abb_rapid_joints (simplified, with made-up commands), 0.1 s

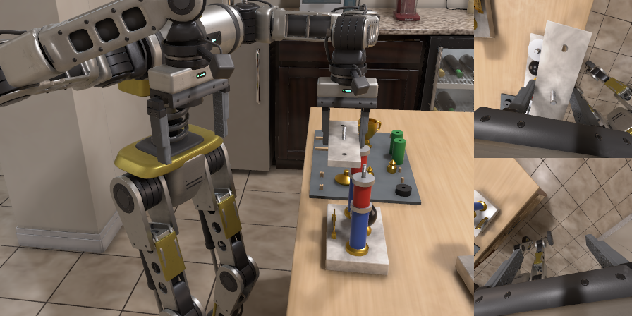R joints 115 66 -90 104 -74 109 -138, 394 -320 367, 0 0 -100, 0 -100 0, 110. L joints 90 19 -80 90 -91 97 11, 457 33 260, 3 -4 -100, -87 -50 0, 59. Torso joints 463. Camera 886 -790 668, -59 68 -44, 76 65 -3
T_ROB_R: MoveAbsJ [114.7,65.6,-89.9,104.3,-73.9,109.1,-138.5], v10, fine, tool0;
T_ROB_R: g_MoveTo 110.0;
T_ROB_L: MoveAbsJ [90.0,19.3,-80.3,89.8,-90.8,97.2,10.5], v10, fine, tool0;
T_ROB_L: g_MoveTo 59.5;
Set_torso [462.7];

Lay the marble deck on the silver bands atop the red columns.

T_ROB_R: MoveAbsJ [114.7,65.5,-89.9,104.4,-73.9,109.1,-138.4], v10, fine, tool0;
T_ROB_L: MoveAbsJ [89.8,20.4,-80.2,89.1,-91.0,97.1,8.2], v50, fine, tool0;
T_ROB_L: g_MoveTo 49.0;
